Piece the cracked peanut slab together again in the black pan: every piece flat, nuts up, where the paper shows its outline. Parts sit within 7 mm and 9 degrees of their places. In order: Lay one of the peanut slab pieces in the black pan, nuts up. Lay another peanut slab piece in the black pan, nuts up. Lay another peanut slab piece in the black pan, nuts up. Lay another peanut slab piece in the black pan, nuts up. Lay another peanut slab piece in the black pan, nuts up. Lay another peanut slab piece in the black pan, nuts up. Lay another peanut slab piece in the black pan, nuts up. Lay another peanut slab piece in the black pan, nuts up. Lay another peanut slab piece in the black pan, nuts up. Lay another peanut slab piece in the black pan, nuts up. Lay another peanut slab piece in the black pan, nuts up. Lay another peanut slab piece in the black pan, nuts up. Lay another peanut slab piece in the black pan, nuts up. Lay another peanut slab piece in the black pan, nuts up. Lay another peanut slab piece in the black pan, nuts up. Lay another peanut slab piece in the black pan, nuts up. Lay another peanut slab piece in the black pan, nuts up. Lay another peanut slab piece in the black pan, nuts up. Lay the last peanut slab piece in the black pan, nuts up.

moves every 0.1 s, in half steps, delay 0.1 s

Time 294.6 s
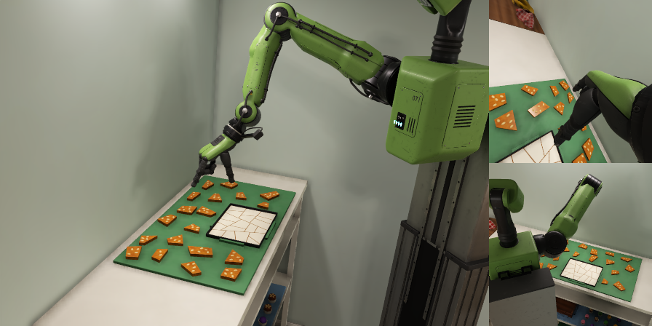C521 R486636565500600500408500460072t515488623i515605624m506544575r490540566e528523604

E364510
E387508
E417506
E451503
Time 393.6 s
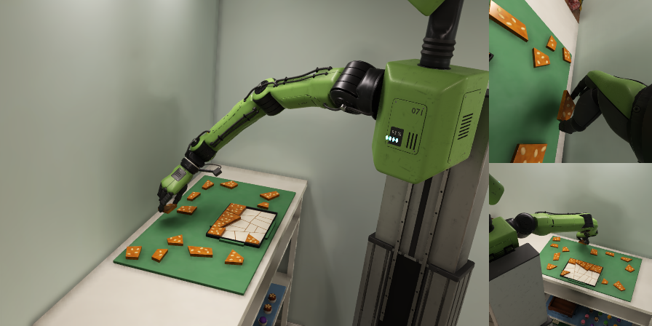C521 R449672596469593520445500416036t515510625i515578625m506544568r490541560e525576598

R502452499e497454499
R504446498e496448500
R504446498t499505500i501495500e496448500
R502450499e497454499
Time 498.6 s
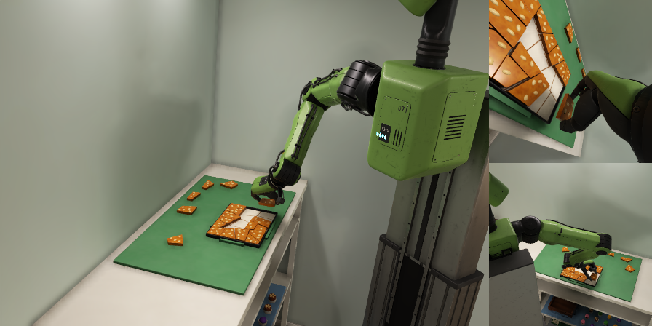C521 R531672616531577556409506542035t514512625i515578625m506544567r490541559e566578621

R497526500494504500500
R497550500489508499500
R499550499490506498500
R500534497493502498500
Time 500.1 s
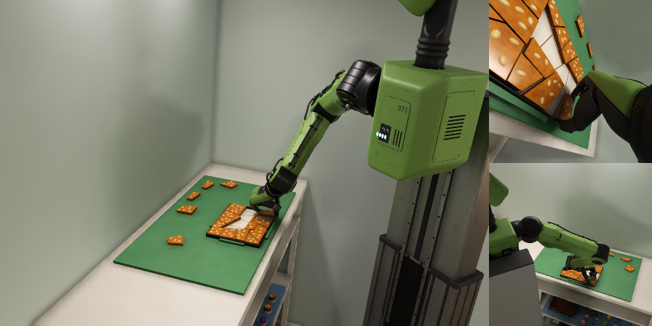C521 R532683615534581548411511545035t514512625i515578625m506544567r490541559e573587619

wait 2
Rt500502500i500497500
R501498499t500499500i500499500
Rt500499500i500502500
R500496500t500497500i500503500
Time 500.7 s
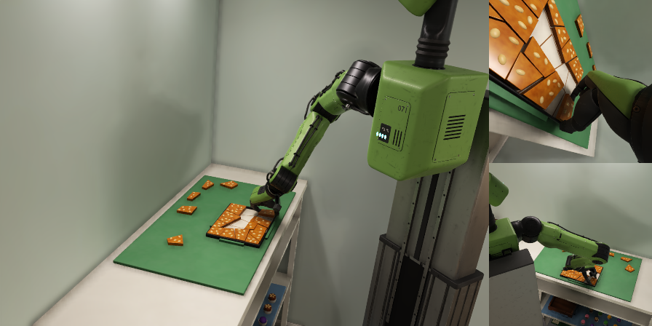C521 R532682616534580548411511545037t514510625i515579625m506544567r490541559e573587619

R500480500504498502500t500497500i500504500
R501464499508496501500t500496500i500506500m500500502r500500502
R500456497510496502500t501498500m500499504r500499504
R500456497510496502500t501500500m500499505r500499505
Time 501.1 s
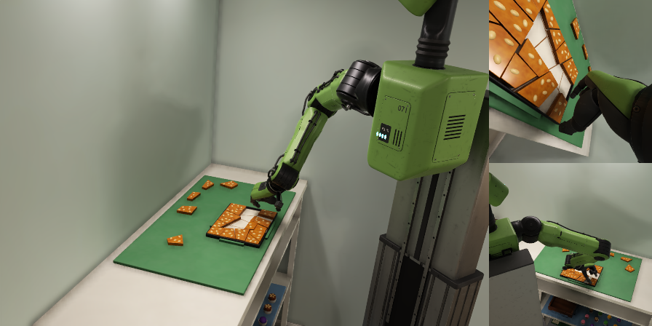C521 R532676616532578553410507543043t514507625i515585625m506544569r490541561e568581621

R501472499m500500504
Rm500500503r500500502
R500500500500500500500r500500502
R500500500r500500501
hold
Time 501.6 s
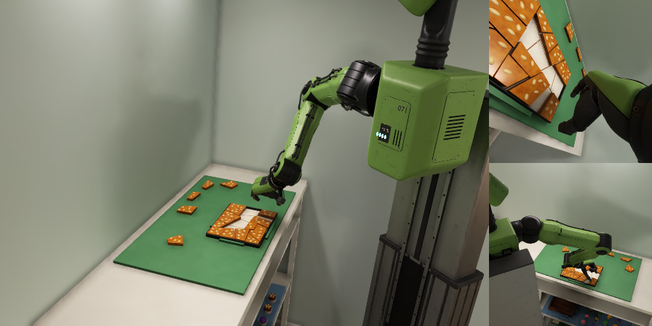C521 R532672615531577555410506542043t515507625i515586625m506543574r490540566e565578621

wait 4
B500500502
B500500511
B500500523
B500500536
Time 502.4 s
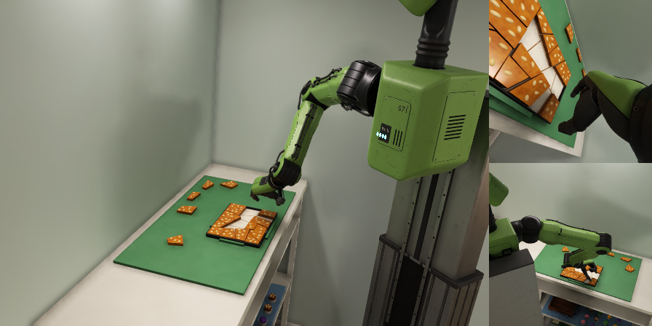C521 R530672614530577556409506540043t515507625i515586625m506543574r490540566e562578620

R497500497 B500500546
B500500555
B500500563
B500500570
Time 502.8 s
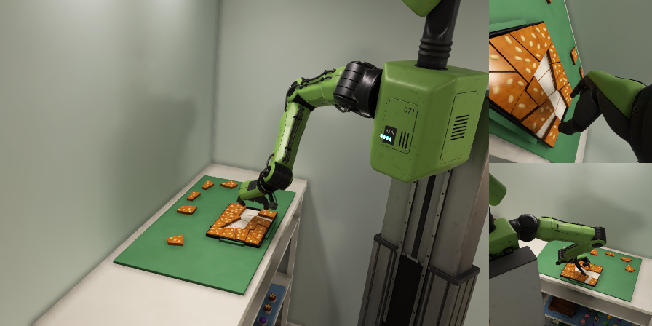C521 R516672600521577560404506527043t515507625i515586625m506543574r490540566e546578610

B500500575
R499498498 B500500577
B500500577
B500500576
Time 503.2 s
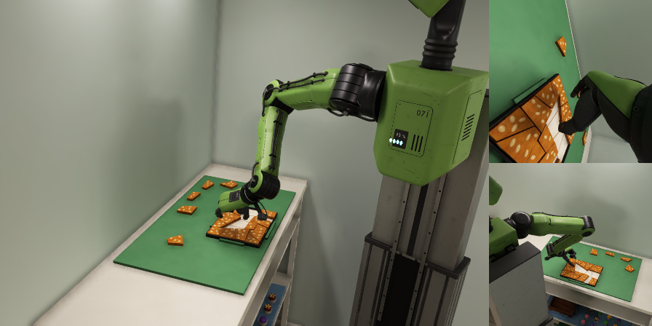C521 R498672576507577563400506504043t515507625i515586625m506543574r490540566e525578592

R502500499 B500500573
B500500567
B500500560
B500500552
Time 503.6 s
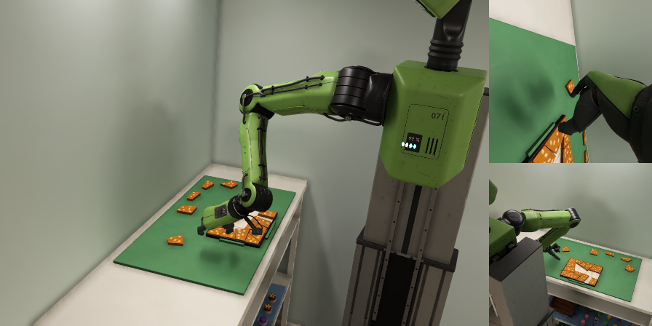C521 R489672553495577563401506485043t515507625i515586625m506543574r490540566e514578577

B500500542
B500500531
R500500502 B500500518
B499500507
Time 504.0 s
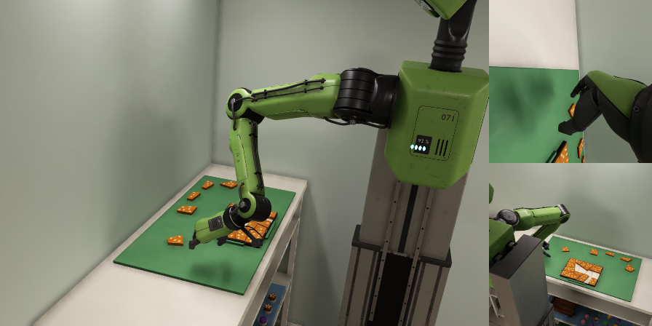C521 R484672535486577562404506472043t515507625i515586625m506543574r490540566e505578562

R500498504 B491500501
B478500500
R504500506500500500500 B464500500
R504500508 B453500500
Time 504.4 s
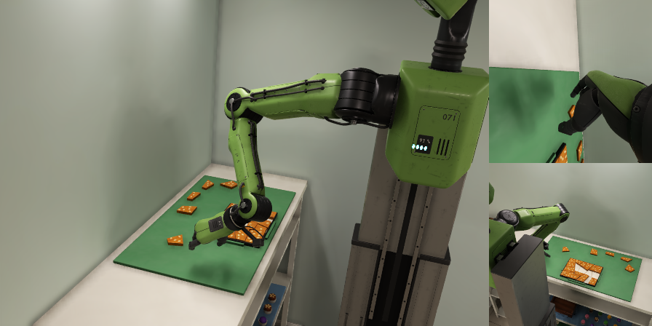C521 R486672540486577562405506471043t515507625i515586625m506543574r490540566e508578570

B445500501
B441500501
B440500501
B446500501
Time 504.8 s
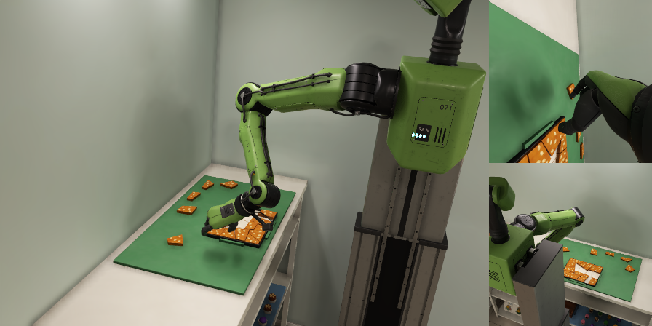C521 R494672564486577562405506471043t515507625i515586625m506543574r490540566e516578593

B454500501
B465500501
B478500501
B492500499
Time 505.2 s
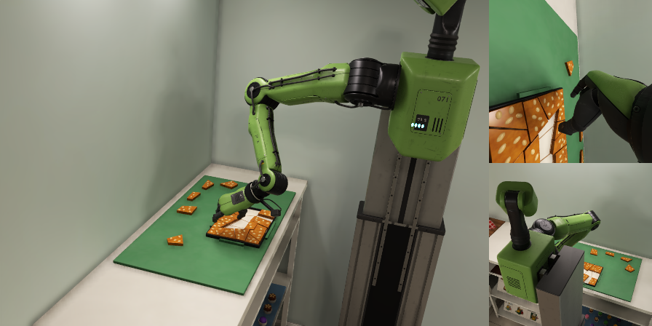C521 R499672581485577562405506470043t515507625i515586625m506543574r490540566e520578608

B499500490
B501500476
R502500502 B501500462
B500500449
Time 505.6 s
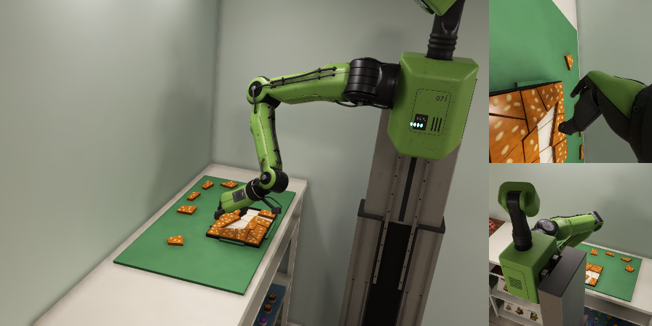C521 R500672586489577563403506475043t515507625i515586625m506543574r490540566e523578615

R502500506 B500500439
B500500432
R500498500 B500500428
B500500427
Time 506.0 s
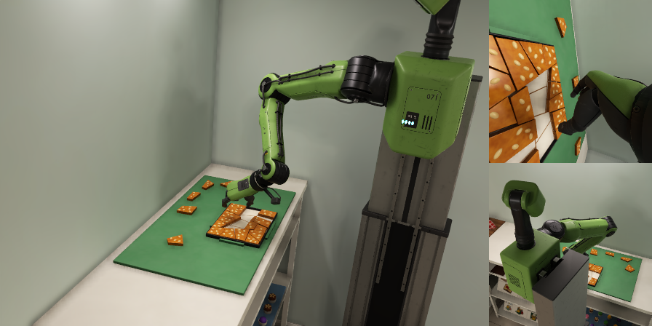C521 R508672611501577564400506494043t515507625i515586625m506543574r490540566e536578635

B500500429
B500500434
B500500442
B500500453
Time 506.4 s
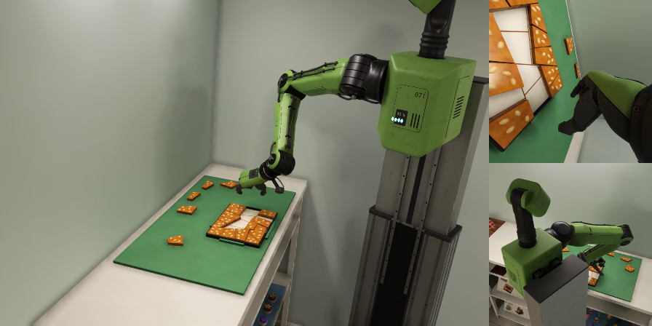C521 R521672635514577562401506514043t515507625i515586625m506543574r490540566e553578652

R498500496 B500500466
B500500480
R499500498
R498500497
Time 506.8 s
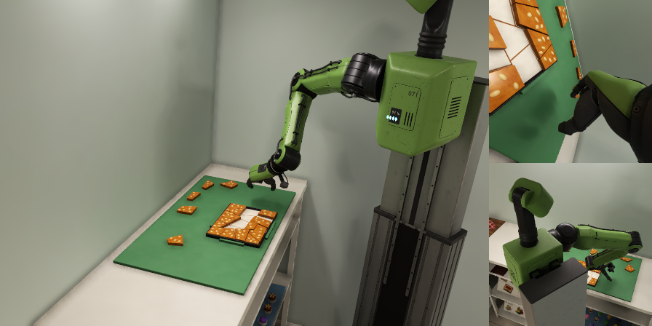C521 R528672644519577561403506523043t515507625i515586625m506543574r490540566e560578657

hold
hold
hold
R456504500492492507500t500501500i500498500
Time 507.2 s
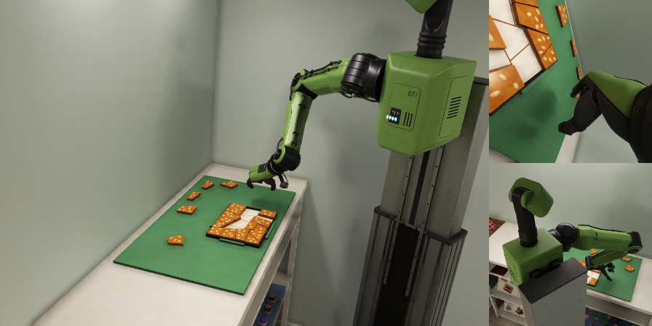C521 R528672644519577561403506523043t515507625i515586625m506543574r490540566e560578657

R409506499486486512500t500510500i500489500
R389504495485484513500t500502500i500497500
R388502493482484513500t501505500i501496500m500500498r500500498
R390498494481484511500t500502500i500496500m500500501r500500501
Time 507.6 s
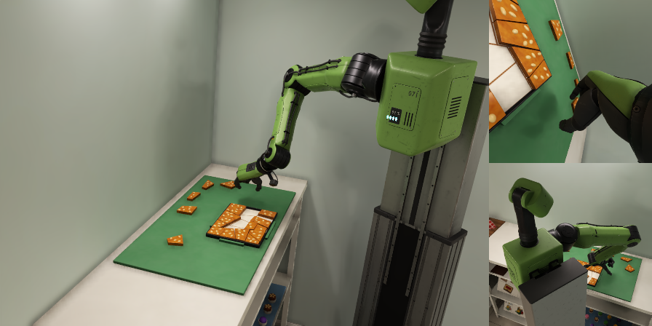C521 R509674643507583555401499513035t515512625i515580626m506543574r490540566e547572653

R393494494480484509500i500495500m500500501r500500501
R397494497476488507500t500503500
R403496496474490503500t500500499
R417500497474490499500t500505499i500494499m500500498r500500498
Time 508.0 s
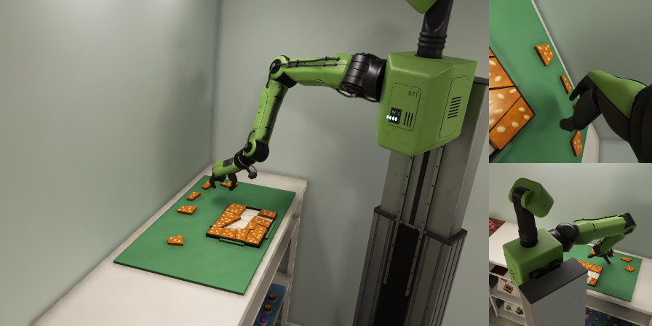C521 R486674642497591540400495503029t515515625i515576626m506543574r490540566e535564646

R436500502474492494500t500503500i500499500m500501500r500500499
R456500507471496494500t500504500i500497500m500500499
R468500509470498492500t500500501i500503500m500500501r500500501
R485502513470500487500
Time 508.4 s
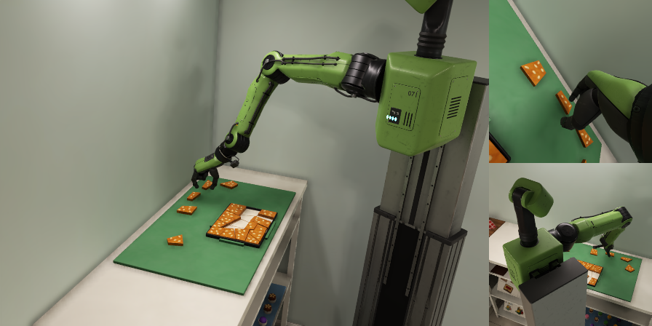C521 R474674642500598521400500500024t515519624i515573625m506544573r490540565e532563644

R496502516467500487500t500499500i500502500
R507502524467504487500
R516500532466508489500
R521498545466512492500
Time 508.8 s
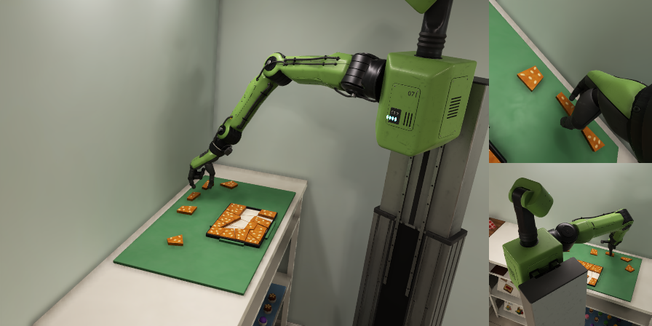C521 R474674646510599497400510500026t515518624i515575625m506543574r490540566e536566647

R525496555467516494500
R525496564469522499500
R525498568471526502500
R524500569474528508500
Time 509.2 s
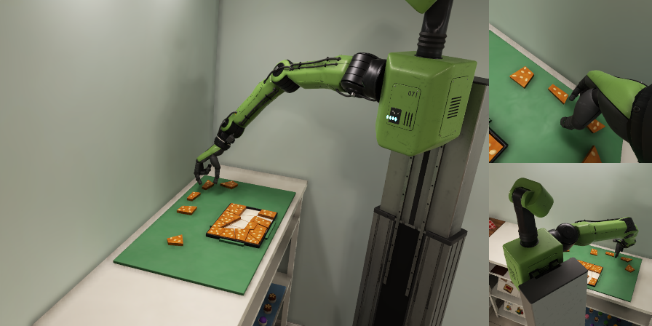C521 R479674657510595471402514511026t515518624i515575625m506543574r490540566e546574651

R520502567476530511500
R516504564479530512500
R514504557484530512500
R510504533491518508500
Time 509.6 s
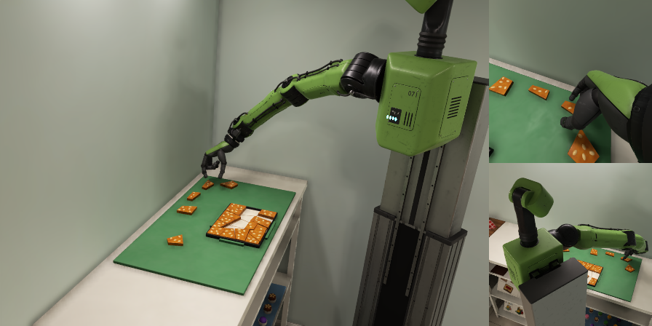C521 R482674670497590456405510528026t515518624i515575625m506543574r490540566e552584651

R504502511498506504500
hold
hold
R499500498
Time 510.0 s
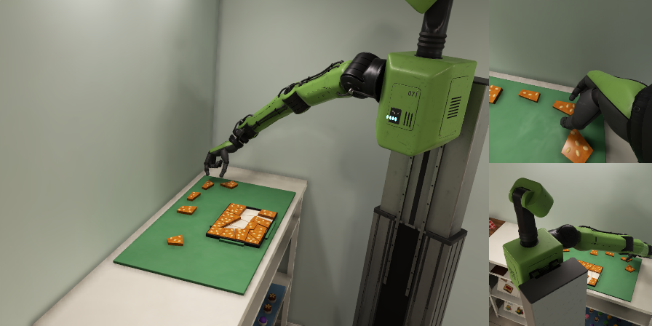C521 R483674674490587453407508535026t515518624i515575625m506543574r490540566e553588650

hold
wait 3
R487508498508504498500
R477516497519510496500
R478516494523512496500
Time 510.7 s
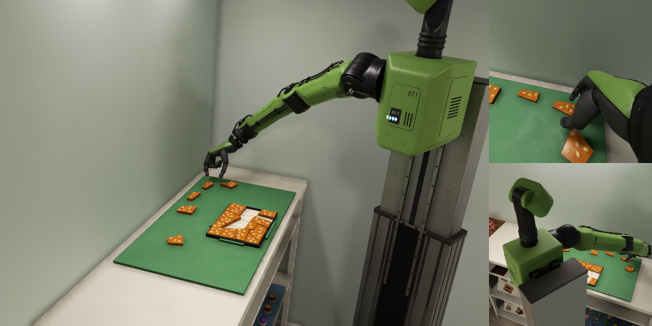C521 R481675674490589457408508538026t515518624i515575625m506543574r490540566e552587650

R482516492522512499500
R488520491519510501500
R492526493514508504500t500503500i500497500
R496528498507506508500t500505500i500496500m500500499r500500499
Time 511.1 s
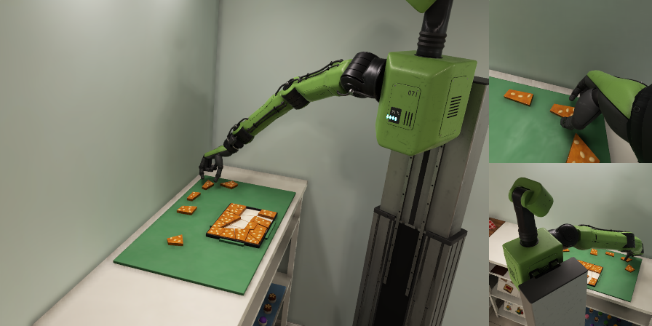C521 R477680673487595472411502546026t515518624i515575625m506543574r490540566e552586651

R499528498500504509500t500502500i500498500m500500501r500500501
R502518499t500504499i500496499m500500499r500500499
Rt500499500i500501500m500500501r500500501
Ri500501500
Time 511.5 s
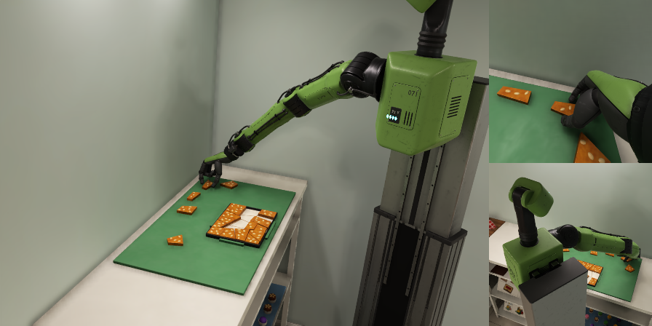C521 R477684673482595473412497548020t516523624i515571625m506543574r490540566e554591648

Rt499502501i499498501
Rt499503500
Rt499504500i500495500
Rt499505500i500493500
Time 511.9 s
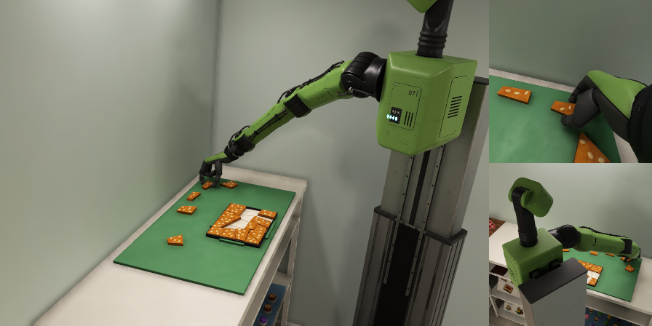C521 R477684673482595473412497548019t516523624i515570626m506543574r490540567e554591648

R497504499i500493500
Rt499505500i500493500
Rt500503499i501496499r500500499
Rt500507498i501494498m500500497r500500497
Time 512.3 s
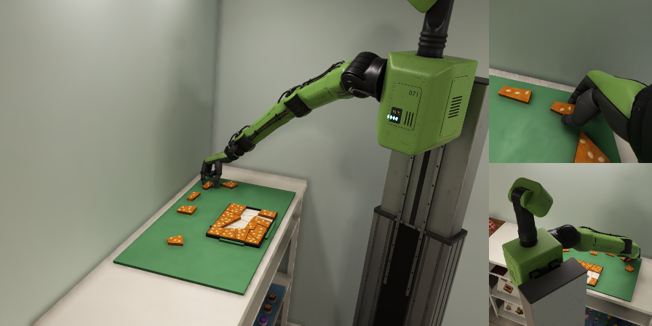C521 R477684672482595473412497548016t515523625i515565626m506543574r490540566e554591648

R498502501
R497482502501500495500t500509499i500494499m500500497r500500497
R494458501504498486500m500500497r500500497
R495448499508498482500t501507499i501494499m500500497
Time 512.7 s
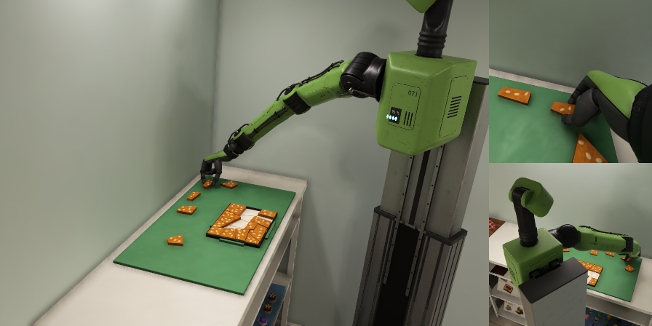C521 R477680673487596474412501548014t515525625i515565626m506544571r490540562e552584651

R499454494509500479500m500500497r500501498
R500474493505502485500
Rt500506499
hold
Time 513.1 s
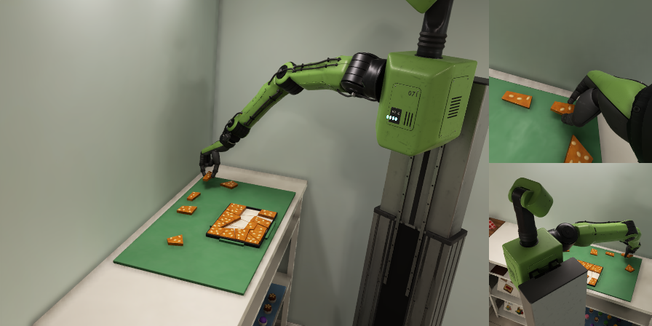C521 R477674672496598479413507549014t516525625i515565626m507544568r490541561e545572651

hold
hold
hold
R505500488496484498500
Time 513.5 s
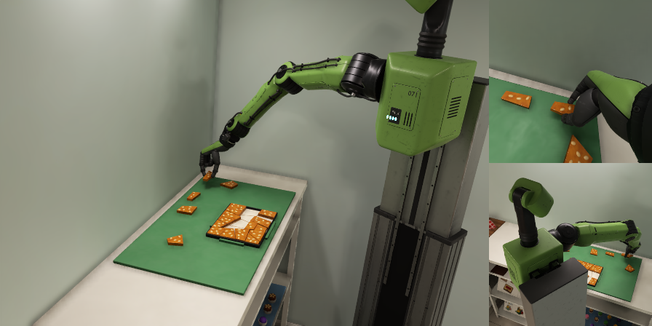C521 R477674672496598478413507549014t515525625i515565626m507544568r490541561e545572651

R512500477492470493500
R517498474491464492500
R521496472490464494500
R524498470488464495500
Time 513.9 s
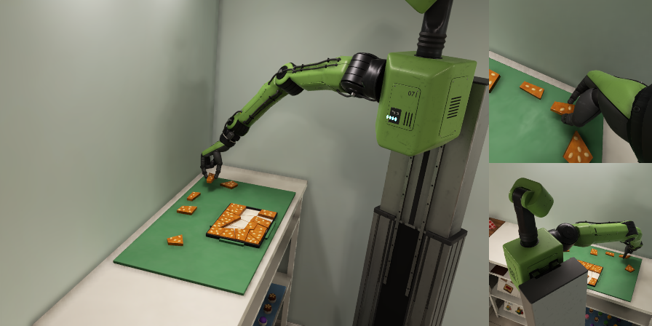C521 R481674667507596473404514525014t515525625i515565626m507544568r490541561e546573652

R528498468489464497500
R531498469489466497500
R533500469488466500500
R537500468487464501500
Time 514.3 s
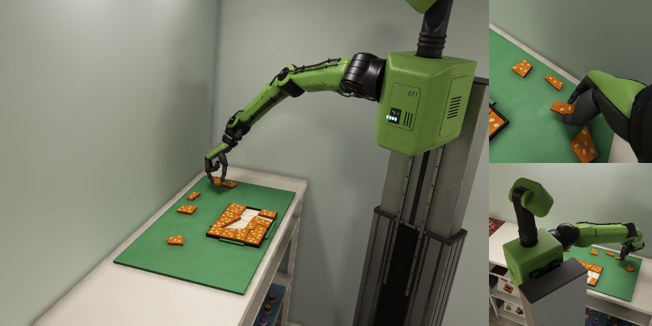C521 R487674660517593468401517498014t515525625i515565626m507544568r490541561e548575652

R538498467488464502500
R539498468486466503500
R541498467487466505500
R543498466487466505500
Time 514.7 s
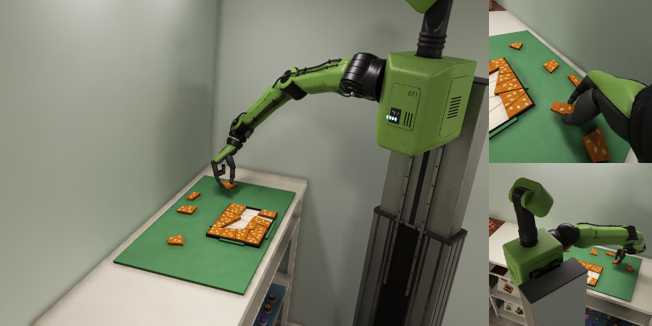C521 R496674653523591464405512470014t515525625i515565626m507544568r490541561e550577653

R543496466485466506500
R545496465484466509500
R545496465485466511500
R547496466485468511500
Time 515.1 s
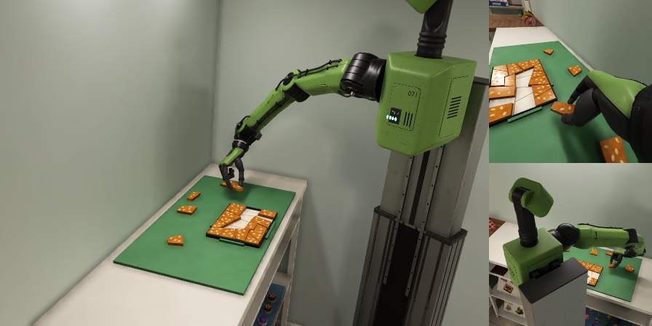C521 R504673646526589462414503449014t515525625i515565626m507544568r490541561e552579653

R550496467484470512500
R552496466485470513500
R552494466483470514500
R553494468483472514500
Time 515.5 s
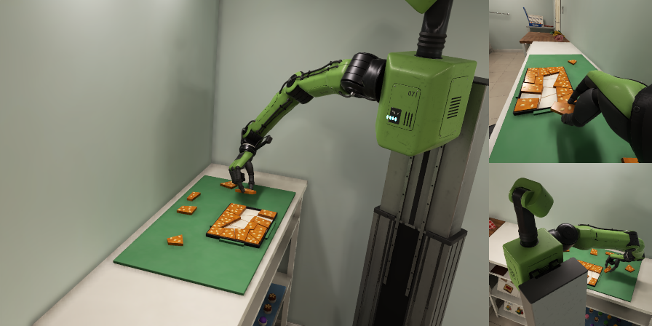C521 R515673639527587458429489431014t515525625i515565626m507544568r490541561e555580654

R549494469484474516500
R532494479490484510500
Rt501506499
hold
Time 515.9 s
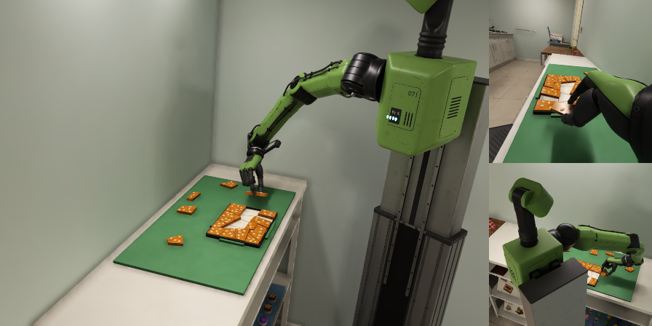C521 R523672634526585454441476423014t515525625i515565626m507544568r490541561e559581655

R500498500500500500500
hold
hold
B500500509
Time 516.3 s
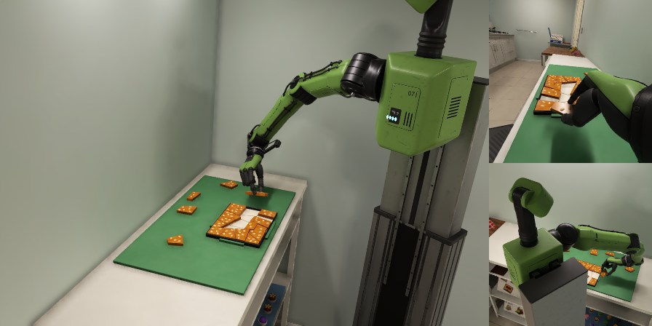C521 R523671634526585454442475423014t516525625i515564626m507544568r490541561e559581655

B500500524
R498500497 B500500542
B500500555
R497498495 B500500564
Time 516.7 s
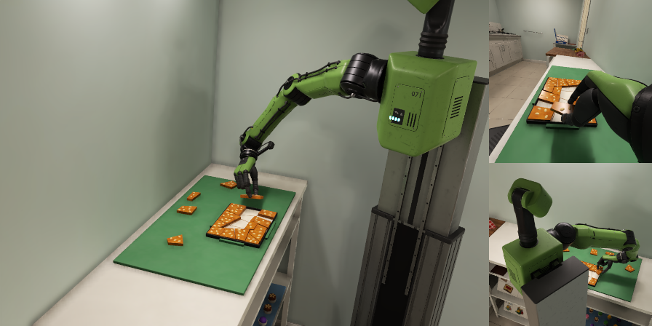C521 R516672622531585457450475417014t516525625i515564626m507544568r490541561e549581647

B500500568
B500500567
B500500560
B500500549
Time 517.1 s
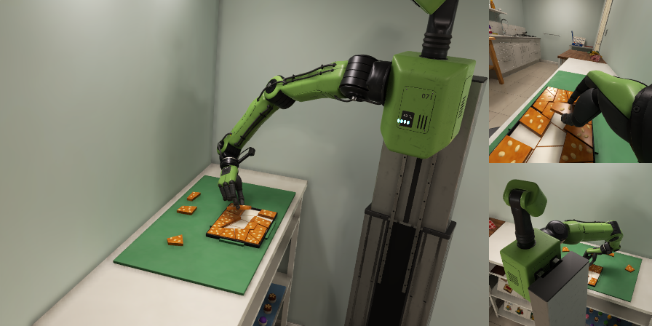C521 R506671598539585464468476409014t516525625i515564626m507544568r490541561e533581629

B500500533
B500500516
R503500506
hold
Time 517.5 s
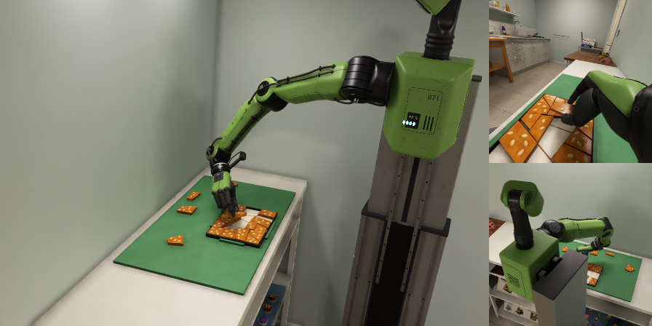C521 R503671590541585466474476407014t516525625i515564626m507544568r490541561e529581623

R500500502
hold
hold
hold
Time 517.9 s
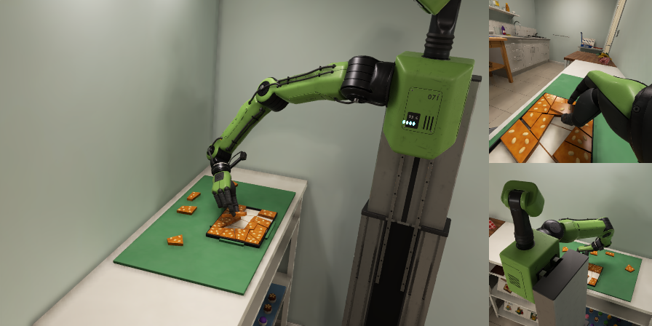C521 R503672590541585466473476407014t516525625i515564626m507544568r490541561e529581623

hold
hold
hold
hold
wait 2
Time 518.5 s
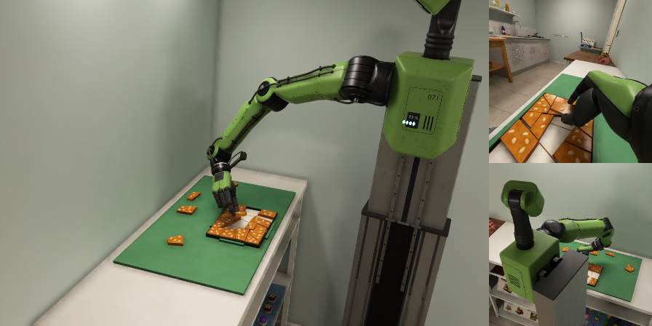C521 R503672590541585466473476407014t516525625i515564626m507544568r490541561e529581623

R502520498503502510500
R503540493505504518500
R505540493505504519500
R504532497506502515500
